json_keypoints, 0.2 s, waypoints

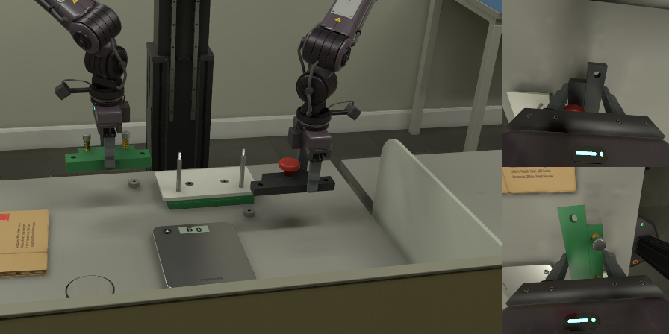R 401 -247 126, 0 0 -100, -100 -1 0, 62. L 535 146 114, 0 0 -100, 100 0 0, 59. Base. Camera 1964 -408 917, -85 26 -46, 26 96 7
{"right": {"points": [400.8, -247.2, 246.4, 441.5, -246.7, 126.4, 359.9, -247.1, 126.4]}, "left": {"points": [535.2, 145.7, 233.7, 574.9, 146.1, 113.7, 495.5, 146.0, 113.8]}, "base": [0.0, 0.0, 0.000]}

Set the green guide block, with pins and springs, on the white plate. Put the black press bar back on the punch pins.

{"right": {"points": [400.3, -212.3, 280.6, 435.8, -211.8, 160.5, 364.2, -212.2, 160.7]}, "left": {"points": [535.7, 145.3, 269.1, 569.9, 145.6, 149.0, 500.5, 145.4, 149.3]}}
